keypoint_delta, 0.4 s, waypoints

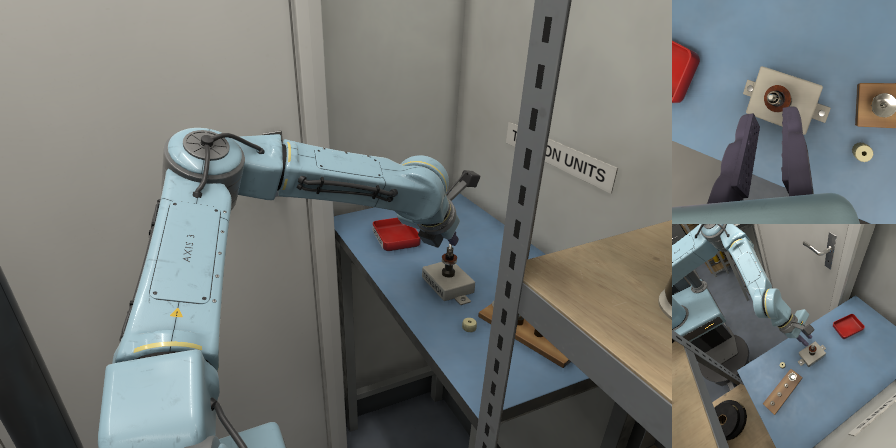R 190 482 789, 41 78 48, 76 1 -65, 21. Camera 609, -2 49 87, 100 5 0

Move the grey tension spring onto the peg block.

R512533521
